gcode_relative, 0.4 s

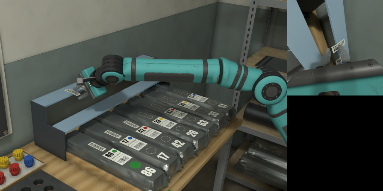R 1089 211 197, 73 -23 -65, 62 -19 76, 30. Camera 509 1312 782, 25 -87 -43, -95 -30 5

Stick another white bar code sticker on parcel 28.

G91 G1 X-0.1 Y0.4 Z-0.4 A-0.3 B-0.2 C0.0 S30.5
